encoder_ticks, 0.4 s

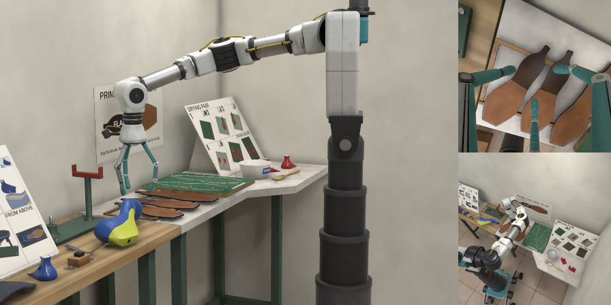R joints 81 17 -102 55 -91 72 -29, 645 -54 63, 2 -2 -100, -36 -93 1, 80, tips 0 -46 200, 40 23 200, -40 23 200. Torso joints 443. Base. Camera -25 1996 543, 18 -97 -17, -98 -18 -1
2970,2245,883,2679,1016,2868,1713,80,0,-46,200,40,23,200,-40,23,200,443,0,0,2048

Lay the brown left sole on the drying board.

2967,2238,884,2672,1012,2858,1706,80,0,-46,200,40,23,200,-40,23,200,443,0,0,2048
